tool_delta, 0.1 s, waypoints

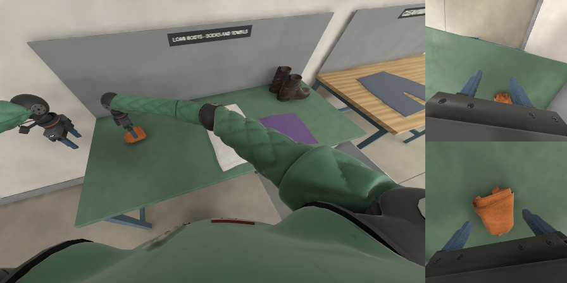R -475 651 547, 0 100 -1, 61 -1 -79, 110. L -649 554 397, 1 100 0, -32 0 95, 60. Base. Head -8 54. Camera 916, 1 81 58, 100 -1 0

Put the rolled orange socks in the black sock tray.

R500500552501500495500 L500501500500500500500 B500500500 E495500
